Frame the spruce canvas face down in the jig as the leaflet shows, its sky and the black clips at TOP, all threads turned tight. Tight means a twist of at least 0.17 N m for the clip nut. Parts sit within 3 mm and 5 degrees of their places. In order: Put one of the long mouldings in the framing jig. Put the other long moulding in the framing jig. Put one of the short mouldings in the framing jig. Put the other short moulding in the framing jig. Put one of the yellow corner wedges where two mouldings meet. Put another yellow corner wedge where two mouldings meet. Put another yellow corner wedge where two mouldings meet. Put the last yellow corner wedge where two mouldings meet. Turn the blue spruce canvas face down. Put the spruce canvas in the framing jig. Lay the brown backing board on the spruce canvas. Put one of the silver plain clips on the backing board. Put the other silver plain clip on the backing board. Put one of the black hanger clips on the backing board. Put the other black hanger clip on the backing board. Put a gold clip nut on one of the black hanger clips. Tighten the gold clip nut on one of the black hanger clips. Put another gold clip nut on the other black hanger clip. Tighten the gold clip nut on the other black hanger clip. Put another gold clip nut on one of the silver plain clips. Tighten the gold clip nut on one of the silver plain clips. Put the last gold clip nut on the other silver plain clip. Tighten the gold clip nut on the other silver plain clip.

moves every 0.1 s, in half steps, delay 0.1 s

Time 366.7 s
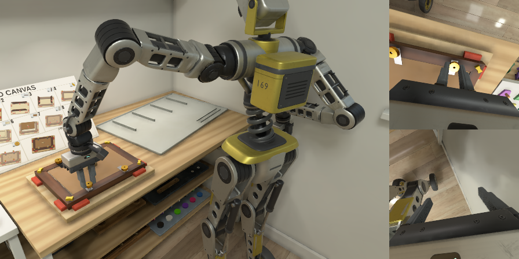C527 R614666543517598510576480562110e646598480 L419643423500600500436500423022e458529409

L500508500500588500500
L500508500500606500500
L500502500500606500500
L500502500500606500500
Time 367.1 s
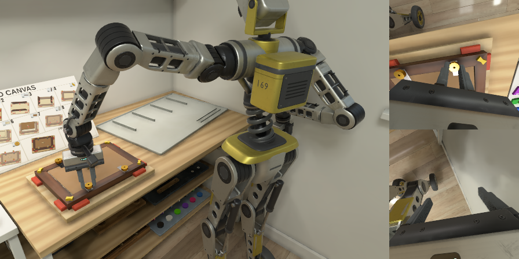C527 R614666543517598510576480562110e646598480 L419644423500600500407500464022e458531408

L500502500500606500500
L500502500500606500500
L500502500500608500500
L498502500500608500500
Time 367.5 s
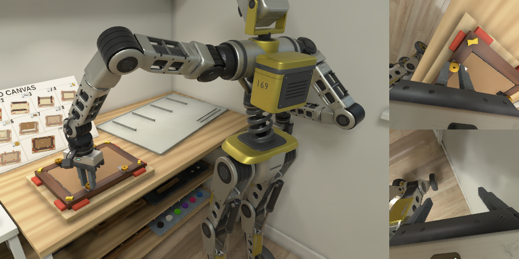C527 R614666543517598510576480562110e646598480 L419644423500600500408500540022e460532406

L498502500500606500500
L498502500500606500500
L498502500500606500500
L498502500500608500500
